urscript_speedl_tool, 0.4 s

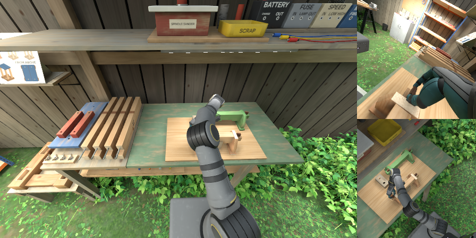R 95 553 465, -1 96 -28, -100 -1 -3, 10, tips 13 24 104, 13 56 105, 6 37 53. Base. Camera 699, 0 69 73, 100 0 0

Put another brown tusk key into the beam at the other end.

speedl(in_tool([0.000, 0.000, 0.002, 0.00, 0.00, 0.00]), a=5)
rq_move(255)
set_thumb([0.002, -0.017, 0.005])
set_index([-0.002, 0.013, 0.004])
set_middle([0.000, 0.000, 0.000])
set_base([0.000, 0.000, 0.000])
